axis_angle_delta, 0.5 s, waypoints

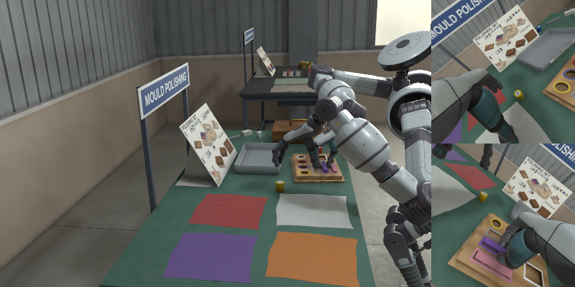R 439 348 51, 0 -1 -100, 94 33 -1, 11, tips 22 41 153, 30 73 154, 6 73 155. L 490 610 146, 0 0 -100, -100 0 0, 119, tips 21 14 152, 30 -130 154, 6 -130 154. Base. Camera 111 2077 733, 41 -85 -31, -91 -42 -6

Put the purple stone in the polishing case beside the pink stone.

right position: 0.0 0.0 0.0; gripper: 1.3; thumb: 0.0 -0.1 0.0; index: 0.0 0.1 0.0; middle: 0.0 0.1 0.0
base: 0.0 0.0 0.0
